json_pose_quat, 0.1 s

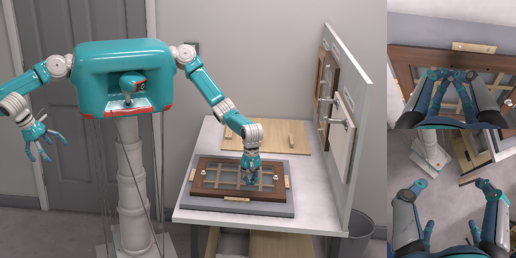R 393 -332 1068, -6 42 -91, 100 -3 -8, 112, tips 0 -63 123, 63 0 123, 0 62 123, -63 0 123. L 532 404 889, -2 1 -100, 44 -90 -2, 8, tips 0 9 123, 11 0 123, 0 -12 124, -10 0 123. Base. Camera 1846 -202 1769, -88 25 -41, 28 96 -1
{"right": {"position": [0.393, -0.332, 1.068], "rotation": [0.176, -0.705, -0.675, -0.126], "gripper": 0.112, "thumb": [0.000, -0.063, 0.123], "index": [0.063, 0.000, 0.123], "middle": [0.000, 0.062, 0.123], "ring": [-0.063, 0.000, 0.123]}, "left": {"position": [0.532, 0.404, 0.889], "rotation": [0.009, -0.974, -0.224, 0.009], "gripper": 0.008, "thumb": [0.000, 0.009, 0.123], "index": [0.011, 0.000, 0.123], "middle": [0.000, -0.012, 0.124], "ring": [-0.010, 0.000, 0.123]}, "base": [0.000, 0.000, 0.000]}

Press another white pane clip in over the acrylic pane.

{"right": {"position": [0.392, -0.332, 1.068], "index": [0.062, 0.000, 0.123], "middle": [0.000, 0.063, 0.123]}, "left": {"position": [0.534, 0.403, 0.881], "rotation": [0.010, -0.974, -0.225, 0.008], "gripper": 0.000, "thumb": [0.000, -0.005, 0.115], "index": [-0.007, -0.001, 0.112], "middle": [0.000, 0.011, 0.110], "ring": [0.009, -0.001, 0.112]}}
